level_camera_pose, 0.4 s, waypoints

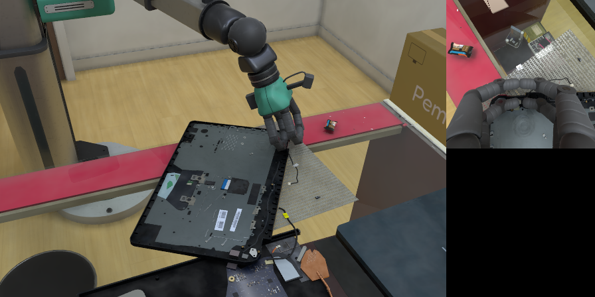R 149 580 759, 42 89 -20, -22 -12 -97, 0, tips 18 -7 130, 18 5 130, -18 10 131, -18 -10 131. Camera 602, 0 62 79, 100 0 0
R537645440542589480478488403000t500500500i500500500m500500500r500500500

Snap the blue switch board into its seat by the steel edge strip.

R537645440541590483478491403000t500502499i500496498m500493496r500507496
